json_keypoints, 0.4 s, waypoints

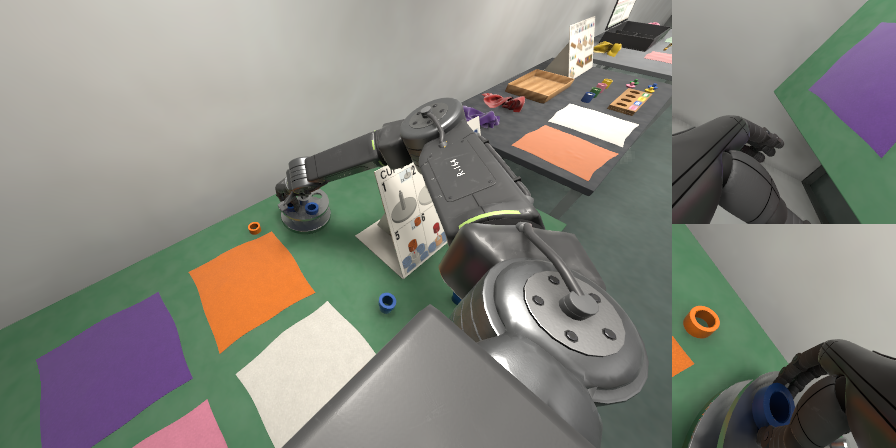R 631 -309 927, 6 -16 -99, 99 11 4, 33, tips 12 15 104, 20 61 105, 5 60 105, -9 36 47, -18 35 43. L 369 433 1000, 0 0 -100, -100 0 0, 81, tips 13 10 103, 18 -89 104, 3 -90 105, -11 -90 102, -24 -88 86. Base. Head -40 48. Camera 113 -50 1467, 51 -43 -74, -64 -77 0
{"right": {"points": [624.1, -289.6, 1045.6, 604.9, -311.6, 926.3, 657.1, -305.9, 928.4], "thumb": [12.2, 15.2, 104.5], "index": [20.4, 61.0, 105.4], "middle": [4.6, 59.8, 105.3], "ring": [-8.9, 35.9, 46.9], "little": [-18.4, 35.0, 42.6]}, "left": {"points": [369.1, 432.8, 1120.0, 318.5, 432.7, 1000.1, 419.1, 432.6, 999.9], "thumb": [12.6, 10.3, 103.3], "index": [17.7, -89.0, 104.3], "middle": [3.4, -89.5, 105.2], "ring": [-10.6, -90.1, 102.1], "little": [-23.7, -87.9, 85.7]}, "base": [0.0, 0.0, 0.000], "head": [-0.696, 0.839]}

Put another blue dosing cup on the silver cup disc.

{"right": {"points": [624.1, -289.8, 1045.4, 602.0, -312.1, 925.9, 660.2, -305.8, 928.3], "thumb": [12.0, 11.9, 104.5], "index": [20.5, 64.5, 105.4], "middle": [4.6, 63.2, 105.4], "ring": [-8.6, 35.8, 47.1], "little": [-17.8, 34.2, 43.1]}, "left": {"points": [369.1, 432.5, 1120.0, 318.6, 432.4, 1000.1, 419.2, 432.4, 1000.0]}, "base": [0.0, -0.2, 0.000]}
